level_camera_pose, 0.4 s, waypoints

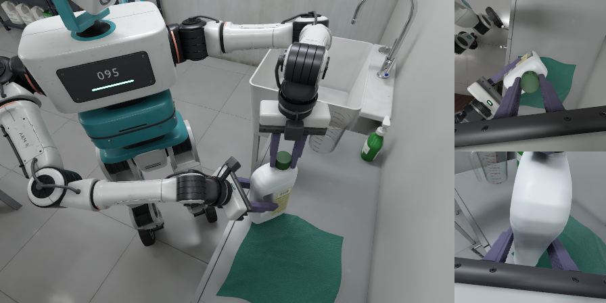R 87 653 365, 70 65 28, 37 0 -93, 61. L 114 501 373, -1 100 -1, 100 1 -10, 36. Camera 783, -3 78 63, 100 4 0
R522663341570565528537500407061 L529625343499600499600501490036

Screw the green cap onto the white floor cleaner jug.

R522661341568564537547500412051 L529626343500600500599500484027
